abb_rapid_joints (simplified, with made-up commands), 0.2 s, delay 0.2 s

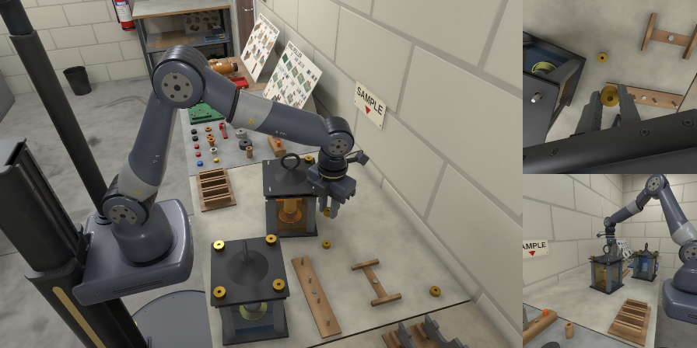R joints 15 37 75 0 68 -42, 542 -124 1027, 1 0 -100, 46 -89 0, 24. Torso joints 535. Base. Camera 257 -685 1652, 16 76 -63, 97 -24 -5
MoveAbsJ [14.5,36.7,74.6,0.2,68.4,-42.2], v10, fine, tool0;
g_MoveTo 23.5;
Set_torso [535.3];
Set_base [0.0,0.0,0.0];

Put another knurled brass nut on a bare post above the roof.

MoveAbsJ [8.6,20.9,90.1,0.3,69.1,-76.8], v400, fine, tool0;
g_MoveTo 0.6;
Set_base [0.1,0.0,0.0];
